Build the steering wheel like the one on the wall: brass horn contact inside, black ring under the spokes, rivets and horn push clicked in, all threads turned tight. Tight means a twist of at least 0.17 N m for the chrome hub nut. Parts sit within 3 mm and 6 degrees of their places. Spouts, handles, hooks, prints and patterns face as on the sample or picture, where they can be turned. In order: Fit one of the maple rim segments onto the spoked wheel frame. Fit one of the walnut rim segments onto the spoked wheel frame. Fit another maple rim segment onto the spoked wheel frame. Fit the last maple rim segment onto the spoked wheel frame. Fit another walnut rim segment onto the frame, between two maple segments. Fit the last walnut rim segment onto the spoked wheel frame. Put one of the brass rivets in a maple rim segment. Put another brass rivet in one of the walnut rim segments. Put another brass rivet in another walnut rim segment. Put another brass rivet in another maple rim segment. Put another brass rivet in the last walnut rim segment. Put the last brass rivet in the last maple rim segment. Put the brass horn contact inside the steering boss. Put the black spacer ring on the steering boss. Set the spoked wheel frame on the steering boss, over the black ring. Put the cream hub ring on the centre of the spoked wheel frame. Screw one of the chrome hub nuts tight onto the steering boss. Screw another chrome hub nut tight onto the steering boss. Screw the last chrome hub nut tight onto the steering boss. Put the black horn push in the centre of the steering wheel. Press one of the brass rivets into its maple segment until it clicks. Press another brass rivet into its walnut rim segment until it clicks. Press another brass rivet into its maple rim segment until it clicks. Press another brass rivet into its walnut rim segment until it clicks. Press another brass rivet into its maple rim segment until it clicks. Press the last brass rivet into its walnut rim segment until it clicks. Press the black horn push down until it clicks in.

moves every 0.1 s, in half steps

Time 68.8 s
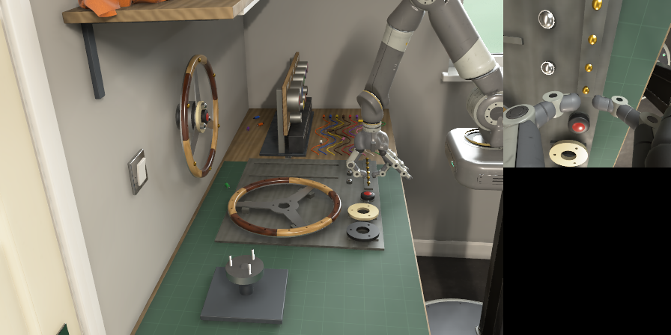C525 R588706659500600500599500490015t500479658i530625657m500517660r470625657e617549627

Ri500500499m500501500
Ri500501499r500501499
R499506502t500501500
R499516502
R499524502
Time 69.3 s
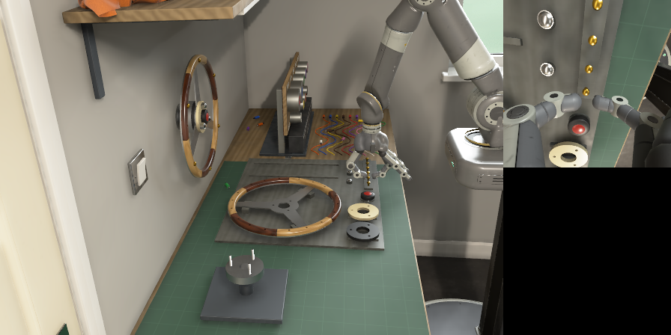C525 R588708660500600500599500490015t500480658i530625656m500518660r470625656e615550628

R500524500
R500518500
hold
hold
hold
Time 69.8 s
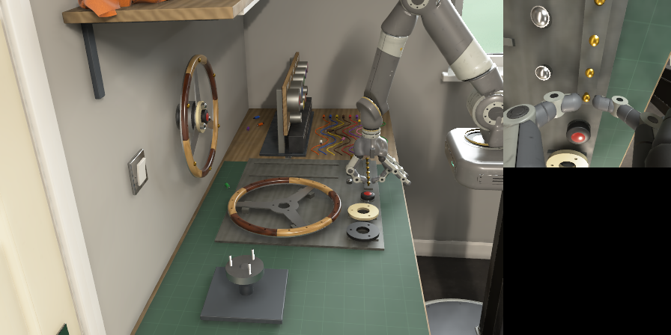C525 R588712660500600500599500490014t500480658i530625656m500518660r470625656e612552630

hold
Rt500505499m500495500
hold
Rt500505500m500495500
Rt500504500m500495500
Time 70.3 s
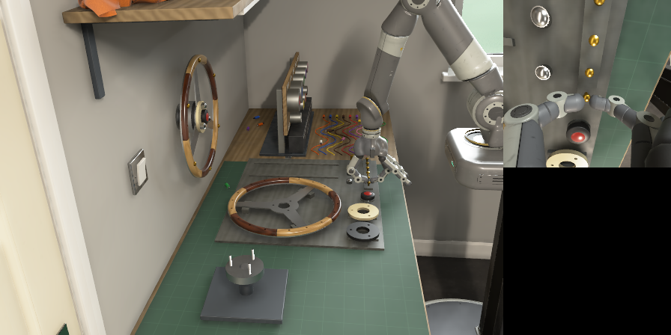C525 R588712660500600500599500490005t500484658i530625656m500513660r470625656e612552630

Rt500503500m500495500
Rt500500499i500499501m500498499r500499501
Rt500502498i500496504m500495497r500495504
Rt500504497i500493506m500492495r500493506
Rt500505497i500493506m500492495r500493506
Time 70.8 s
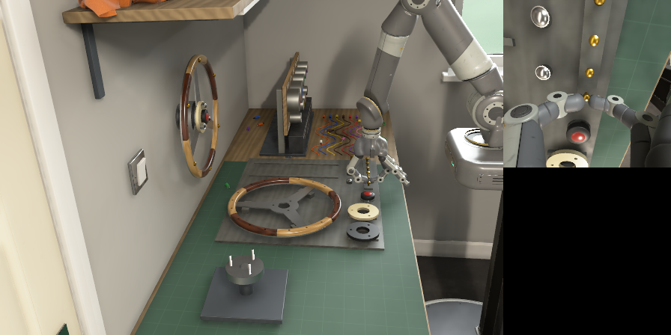C525 R588712660500600500599500490004t500484658i530620661m500512660r470620661e612552630

Rt500506496i500492506m500491495r500492506
Ri500492506r500492506
Ri500492506r500492506
Ri500492505r500492505
R500492500i500492505r500492505e510494502
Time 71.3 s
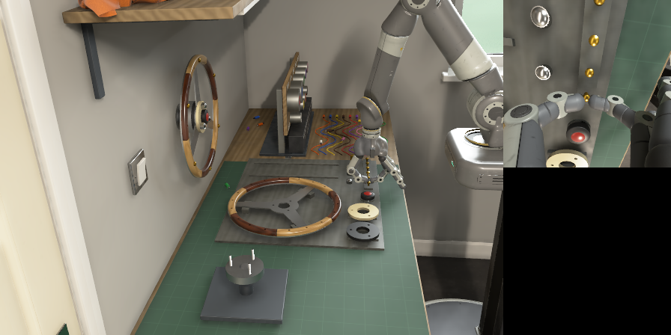C525 R588712660500600500599500490004t500484658i530608670m500512660r470608670e612552630

R500476500i500492505r500492505
R491464500i500492504r500492505
R471456500
R441458499
R408466498i500495502r500499500
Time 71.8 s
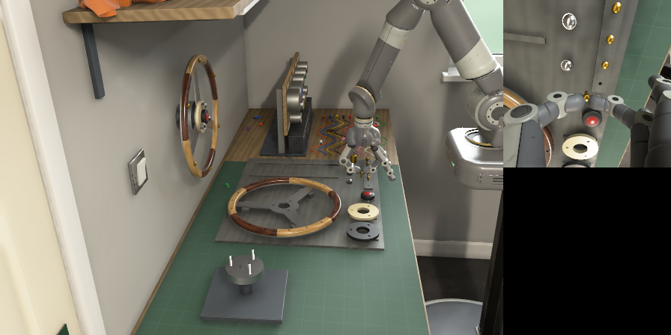C525 R578701660500600500599500490004t500484658i530599674m500512660r470599675e617548624

R387478500
R378488500
R381494499r500498501
R388496498
R406502498e456536499
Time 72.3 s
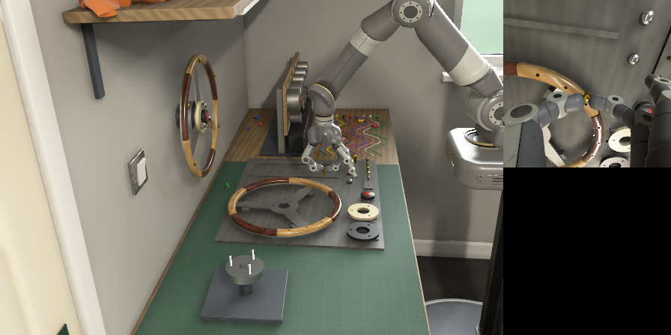C525 R546699659501600500599499490004t500484658i530595676m500512660r470597676e603557619

R436514499e466530506
R466516502
R488508501
hold
hold
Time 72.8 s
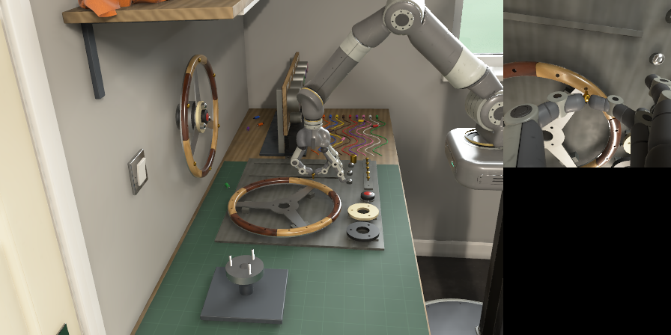C525 R540701659500600500599500490004t500484658i530595676m500512660r470597676e597562620

hold
R500506500504502502500
R498512499
R498514499504500500500
R499514502
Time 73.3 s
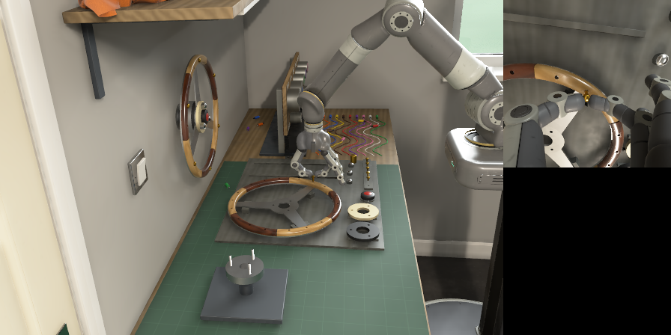C525 R539703659500600503599501489004t500484658i530595676m500512660r470597676e597563618

R499514502
R499514502
R500514500
R500514500
R502510501
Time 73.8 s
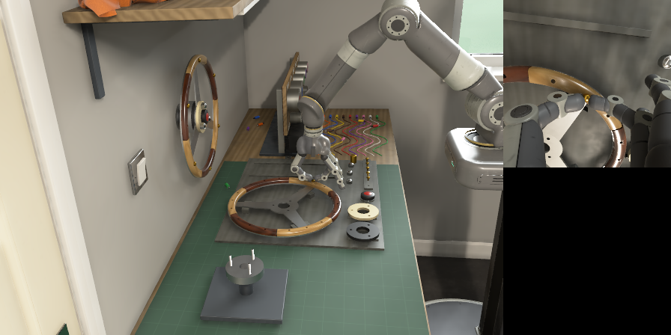C525 R539707659500600503599501489004t500484658i530595676m500512660r470597676e594565619

hold
R500500500
hold
Rt500505498m500493497r500499500
R500498500t500502499m500498499
R500496500t500499500m500501500r500501500
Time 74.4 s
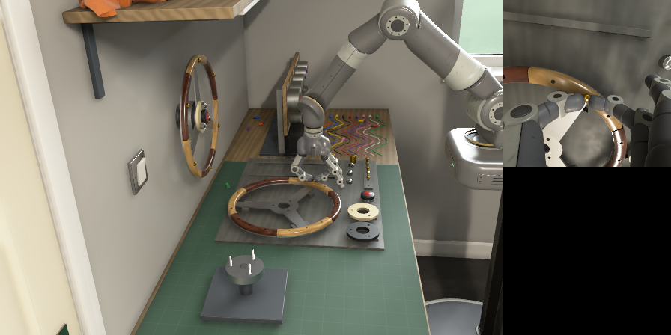C525 R539707659500600503599501489004t500484658i530595676m500512660r470596676e594565619

R500496500t500497500m500502500r500501500
Rt500496500m500504500
Ri500511494m500505500r500510494
Ri500517491r500515491
R502498501i500517490r500516490
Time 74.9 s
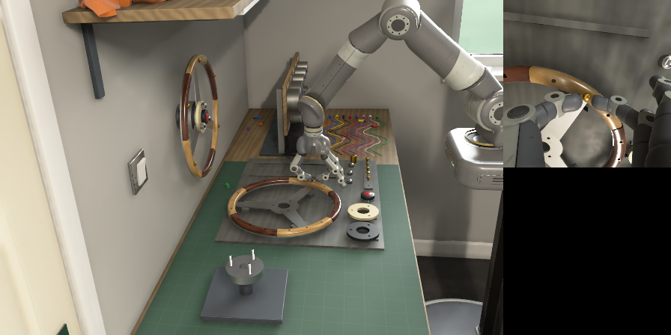C525 R539707659500600503599501489013t500481658i530604671m500517660r470605671e595565619

R504482500498498499500i500515490r500516489
R514466502498496499500i500513490r500513490
R547470509500486500500i500510492r500509492
R581484516500476500500i500507495r500505495
R602494522498470499500
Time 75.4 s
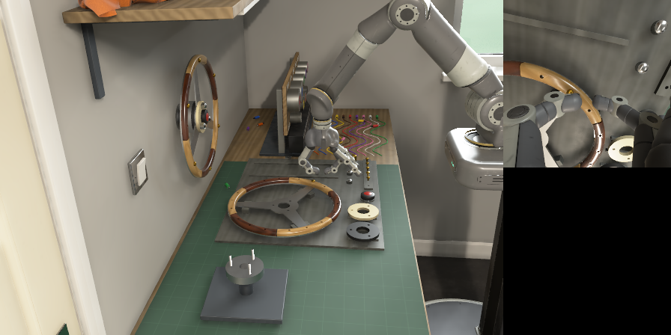C525 R549701661499600502600501499014t500480658i530623658m500517660r470623658e602558621

R609500523498468499500r500502499
R611506524498468499500
R610508521498468499500
R603510520498468499500
R592514517499472497500e538486540
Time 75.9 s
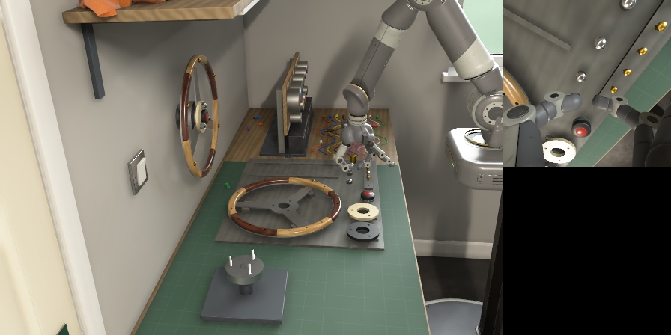C525 R579703667498600501595501531014t500480658i530625657m500517660r470625657e617549631

R565520513499482497500e519496535
R538522509499490497500
R516514503499494497500
hold
hold
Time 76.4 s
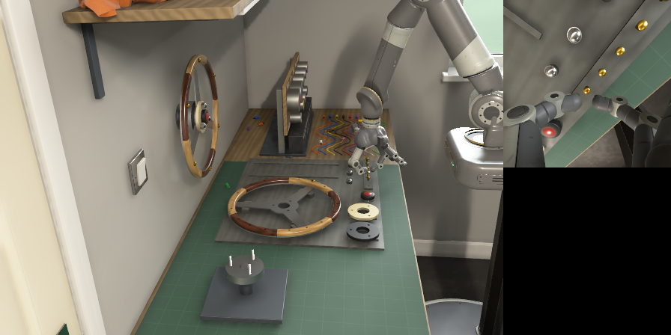C525 R589707669500600500591500541014t500480658i530625657m500517660r470625657e619549637

hold
hold
hold
R502512501
R501522503
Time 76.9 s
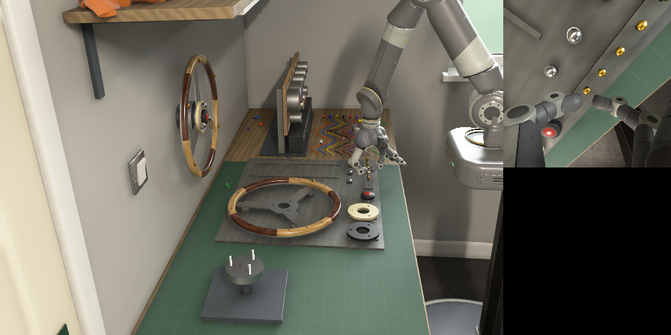C525 R590707669500600500591500541014t500480658i530625657m500517660r470625657e618549637

R500526504
R500522500
R501512498
hold
hold
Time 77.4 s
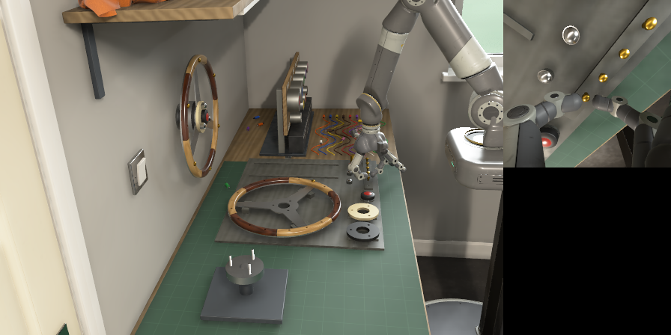C525 R590712670500600500591500540014t500480658i530625657m500517660r470625657e615552640

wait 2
Rt500505500m500495500
hold
Rt500505500m500495500
Rt500504500m500494500
Rt500504500m500495500
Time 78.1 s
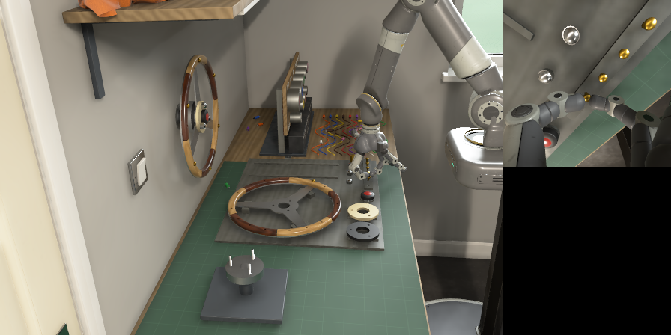C525 R590712670500600500591500540005t500485658i530625657m500513661r470625657e615552640

Rt500501499i500499501m500497498
Rt500503497i500496504m500494496r500496503
Rt500504496i500493506m500491494r500492507
Ri500491507r500492506
Rt500506496i500490507m500490495r500492506
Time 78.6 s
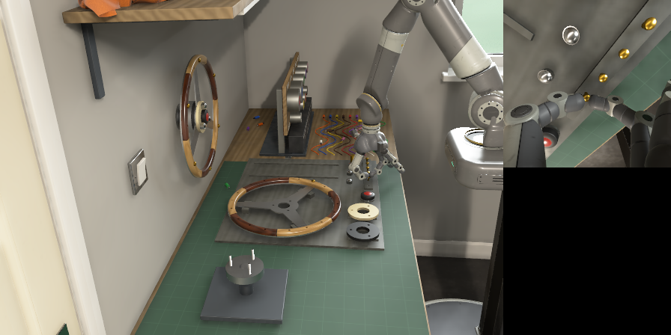C525 R590712670500600500591500540004t500484658i530616664m500512660r470618663e615552640

Ri500494505r500492506
Ri500498501r500492505
Ri500501500r500492505
R500492500i500499501r500492505
R500476500i500497502r500492505
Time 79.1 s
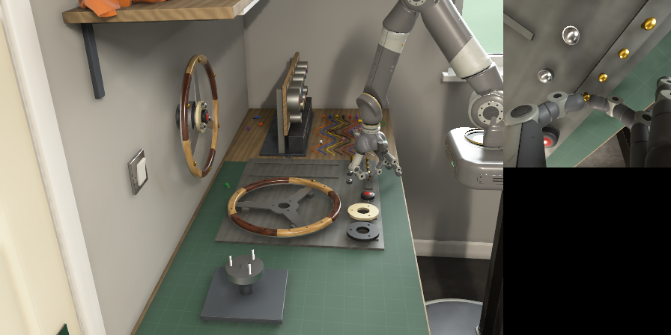C525 R590711670500600500591500540004t500484658i530609670m500512661r470606671e616552640

R494462490i500499501r500492504
R482456474500494500500
R463460447500490500500
R446470422500484500500m500491495r500496501
R435480407500482500500
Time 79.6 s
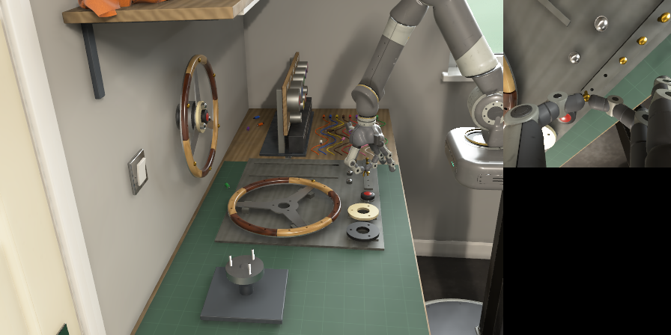C525 R582701659499600500588500547004t500484658i530606671m500512661r470597675e621546628

R432488401500480500500
R430492400500480500500
R432494401500480500500
R433496404498482499500
R435498407497482501500
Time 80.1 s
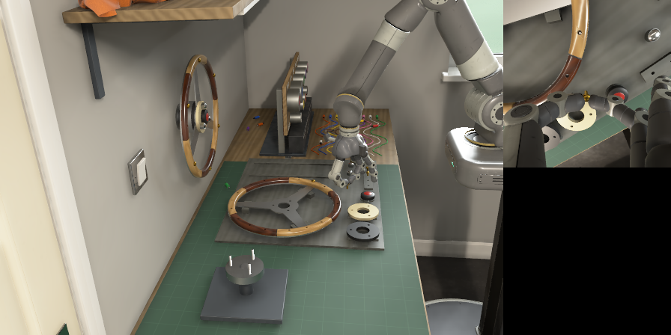C525 R563699631500600501578499562004t500484658i530606671m500512661r470594676e616548614

R447506424499484502500e478514476
R466514451499490502500
R482514474499494502500
hold
hold
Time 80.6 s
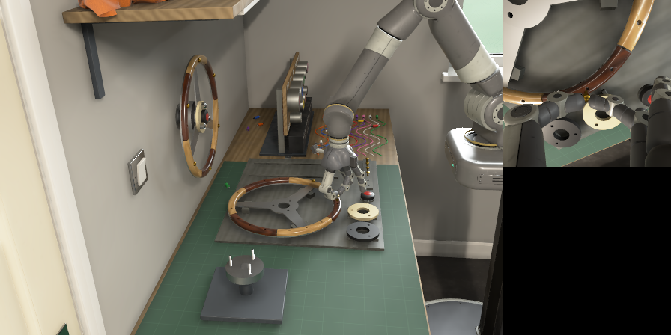C525 R554701619500600501572500569004t500484658i530606671m500512661r470594676e611551610

hold
hold
hold
R499500502
hold
hold
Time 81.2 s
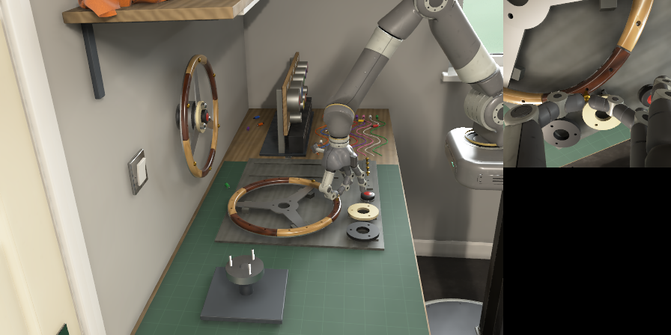C525 R554701619499600500572500569004t500484658i530606671m500512661r470594676e611551610

R502500501
hold
R500502500
R500506500503500499500
R502512501504500500500
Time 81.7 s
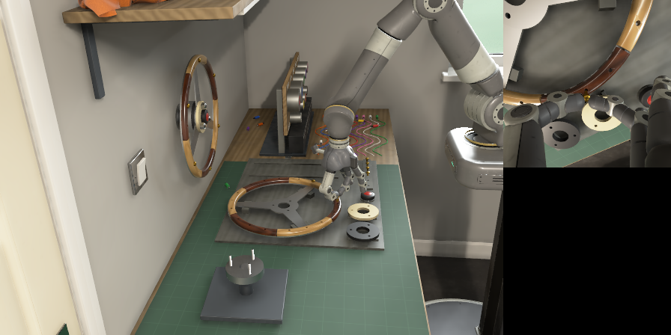C525 R555702619500600502572499569004t500484658i530606671m500512661r470594676e611552609

R503514499
R502512501
R499512502
R500514500
R501516498
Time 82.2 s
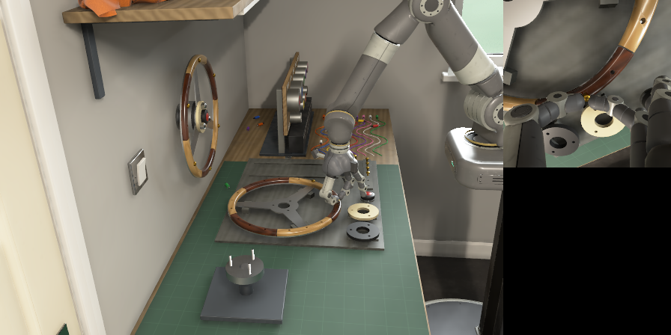C525 R555706619499600502572499569004t500484658i530606671m500512661r470594676e608554609

R500514500
R500508500
hold
hold
R500498500t500503498i500501499m500495498
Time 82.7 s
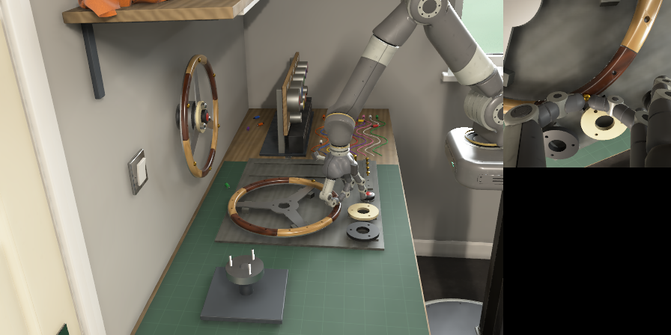C525 R555707619499600502572499569004t500484658i530606671m500512660r470594676e607555608

Rt500499500i500501500m500499500
R500498500t500498500i500501500m500502500
R500498500t500497500m500503500
Rt500496500i500504497m500506500r500506498
Ri500508494r500518491
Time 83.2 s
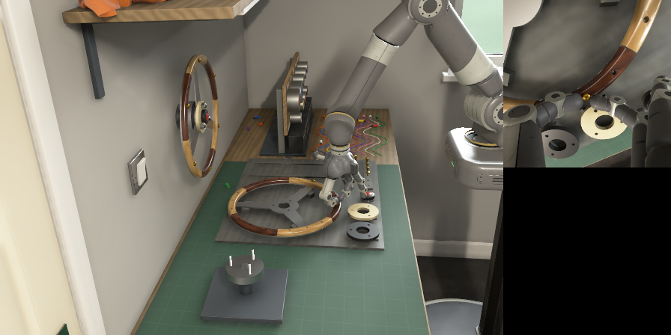C525 R555707619499600502572499569011t500481658i530606671m500516661r470598675e607554608

Ri500511492r500520489
R500496500r500517489
R504480506i500515488r500513490
R512466517i500511491r500509492
R530470549r500507494
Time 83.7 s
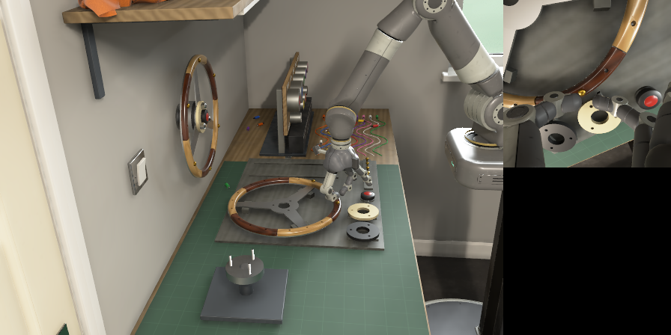C525 R557702622499600502572499569014t500480658i530622660m500518661r470621659e611552609

R548486580i500504496
R558496598
R562500602498500499500i500502498
R564502603
R563504605i500503497
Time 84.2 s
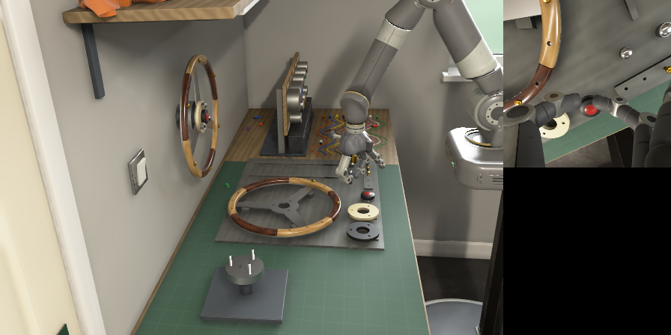C525 R573701650499600501572500569015t500480658i530621660m500518661r470625657e618548623

R562504602i500505496
R560506602498500499500
R560510597i500503497e516506565
R555516590e511510561
R540518565
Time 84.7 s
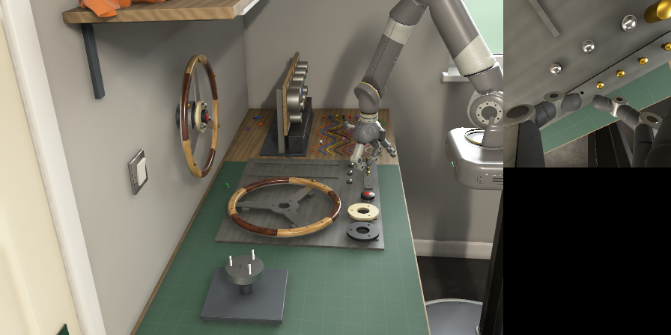C525 R589704676499600500572501569015t500480658i530624657m500518661r470625657e622548640

R524520538
R509512518
R502504505
hold
hold
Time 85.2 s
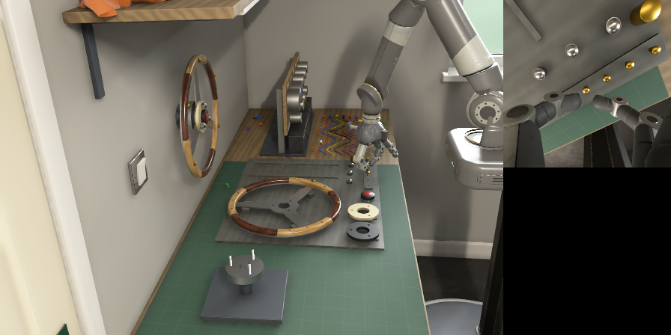C525 R591706680499600500572500569015t500480658i530624657m500518661r470625657e622550644

hold
hold
R499510502
R499522502
R499526502
R500520500
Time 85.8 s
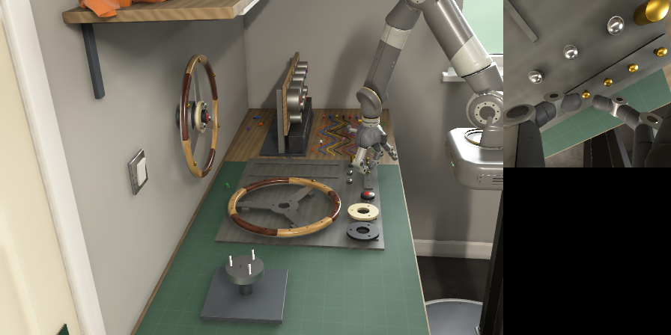C525 R591710680500600500572500569015t500480658i530624657m500518661r470625657e619552647

R501512498500502500500
hold
hold
hold
Rt500505500m500494500
hold
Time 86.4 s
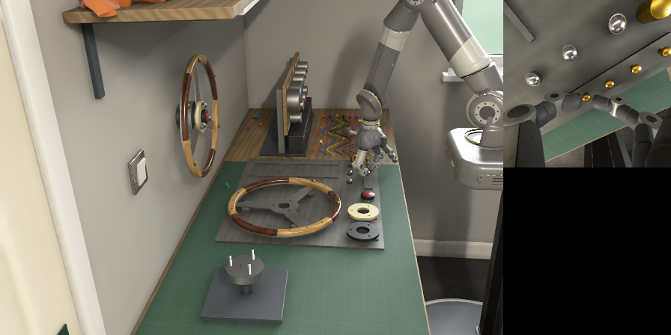C525 R591712680500600500573500569010t500482658i530624657m500515661r470625657e618553648

Rt500505500m500494500
Rt500504500m500494499
Rt500499499m500497499
Rt500501498i500499501m500496497r500498502
Rt500503497i500493506m500493496r500493506
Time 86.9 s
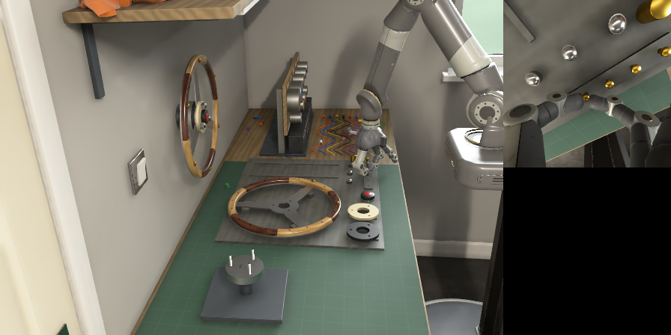C525 R591712680500600500573500569005t500483658i530624657m500511660r470624658e618553648

Rt500505497m500492495r500493506
Ri500492506r500492506
Rt500506497i500492506m500491496r500492506
Ri500492506r500492506
Ri500492505m500491495r500492505
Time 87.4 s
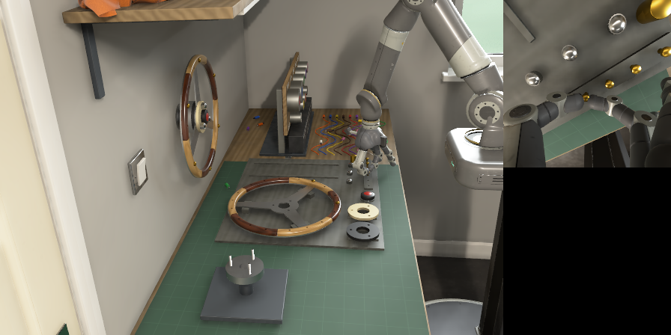C525 R591712680500600500573500569004t500483658i530612667m500511661r470612667e618553648

Ri500492505r500492505
R500492500i500492505r500492505
R500476500i500492505r500492505
R496458500i500492504r500492504
R487446498
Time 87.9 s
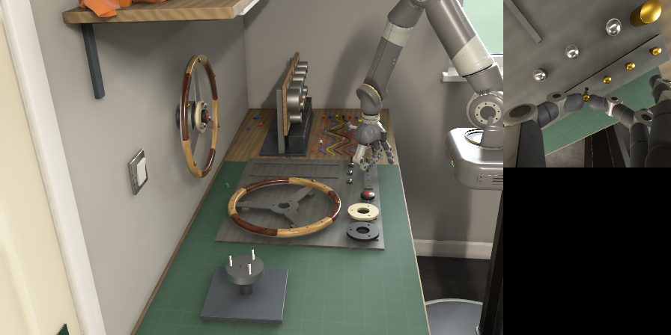C525 R590705680499600500573500569004t500483658i530599674m500511661r470599675e621550644

R462450495i500496502
R425464491i500496502r500496501
R396482486
R386494484
R385500485e446532497
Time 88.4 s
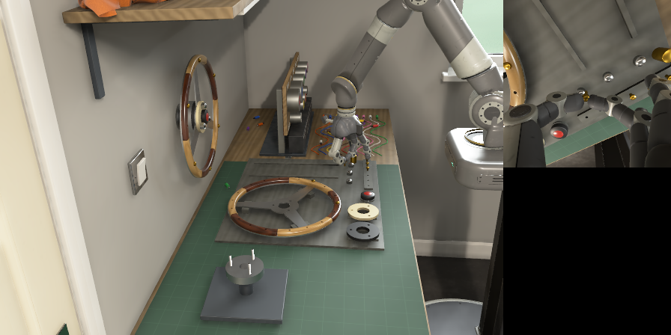C525 R566698677500600500573500569004t500483658i530595677m500511661r470594676e616551637

R385502485
R385502485
R384500483
R385500485
R387502486
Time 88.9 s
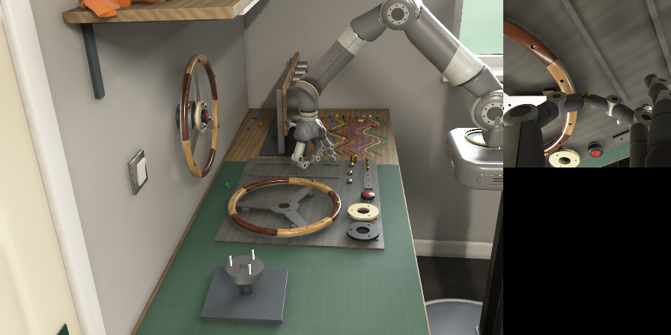C525 R534699672501600500573499569004t500483658i530595677m500511661r470594676e600563635

R385504485
R385504485
R390504485
R396504486
R414506490
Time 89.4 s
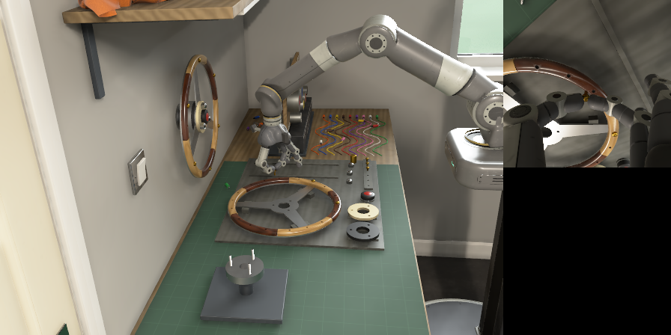C525 R504700668501600500573499569004t500483658i530595677m500511661r470594676e584581633

R439508493
R466506497
R487502500
hold
R500498500
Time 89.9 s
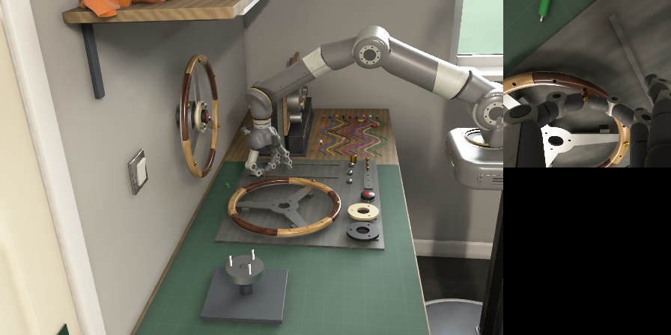C525 R498701668500600500573500569004t500483658i530595677m500511661r470594676e580589633

hold
hold
R501506498501500503500
R501512498500500504500
R498512499
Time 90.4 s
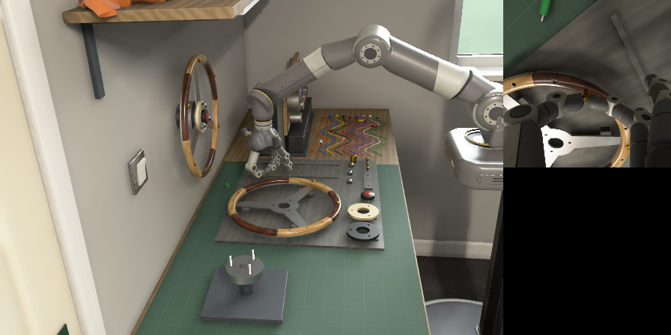C525 R498703667498600500573501569004t500483658i530595677m500511661r470594676e580588633

R500514500499500502500
R500514500
R500514500e500504509
R500514500
R502514501
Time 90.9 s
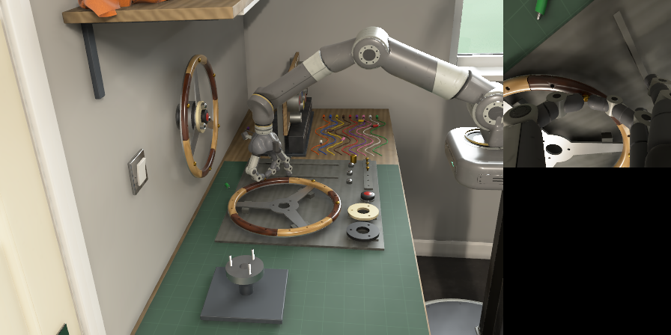C525 R497707667497600500572502569004t500483658i530595677m500511661r470594676e579589635

R500508500
R500502500
hold
hold
R500498500t500503498m500496498
R500496500t500501500m500499500
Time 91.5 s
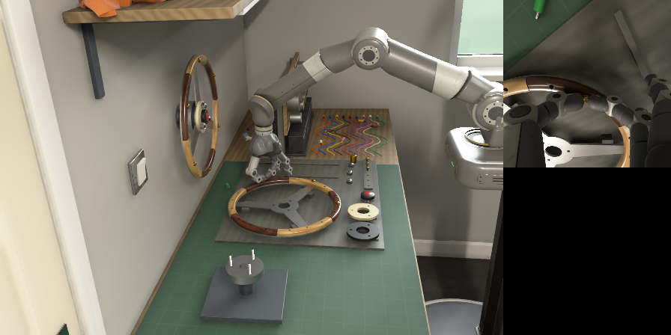C525 R497707667497600500572502569004t500483658i530595677m500511661r470594676e579590635

Rt500498500m500502500
R500498500t500497500m500503500
Rt500495500i500502499m500506500r500502499
Rt500498500i500516491m500506500r500516492
Ri500517491r500520489
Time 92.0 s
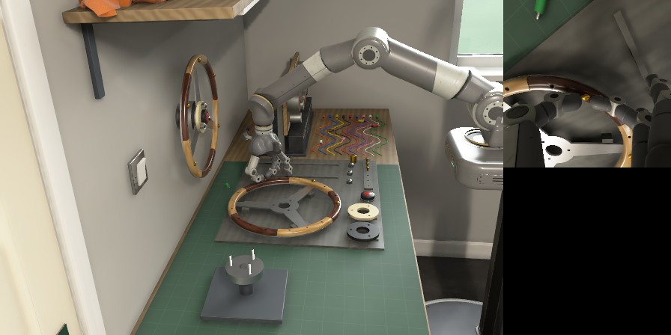C525 R497707667497600500572502569013t500480658i530599675m500516661r470598674e579590635

R502496501i500516490
R504478502i500515489r500516489
R514460502500502500500i500513490
R552458511500508500500i500510492r500508493
R590472520501514498500m500500499r500503497
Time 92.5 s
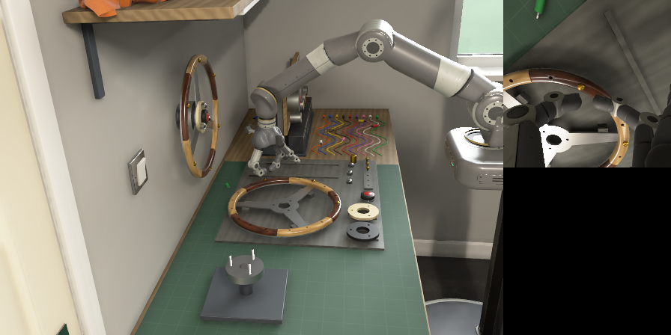C525 R503700668497600500574502567015t500480658i530623659m500518661r470623659e583582634

R611484526499518497500r500502498
R618496527499518497500r500503497
R621502529499518497500
R622502527499518497500r500505496
R621502529499520497500
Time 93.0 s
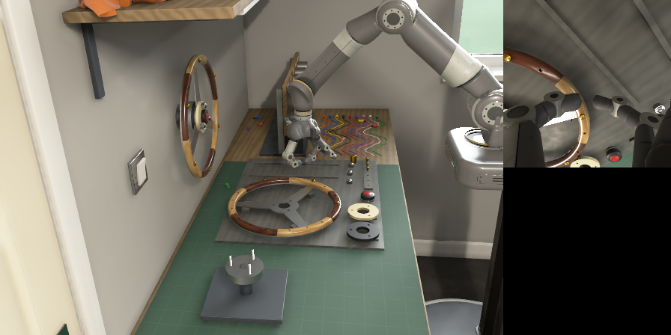C525 R535699676498600500585502553015t500480658i530624657m500518660r470621661e598564635

R620502528499520497500
R620504528499518497500r500501499e552464516
R620506528501518498500e550468517
R620508528499518497500e545472517
R618510527499518497500e540478519
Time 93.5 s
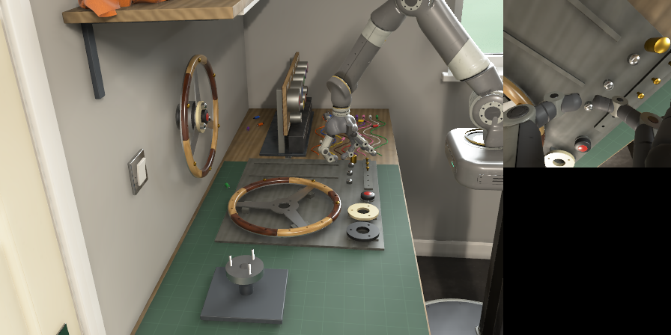C525 R569700684498600500593502537015t500480658i530624657m500518660r470625657e612554639

R613516527499518497500e536484522
R604520523499516497500e528490524
R574524517501512498500e516500523
R544526510501508498500
R521516503
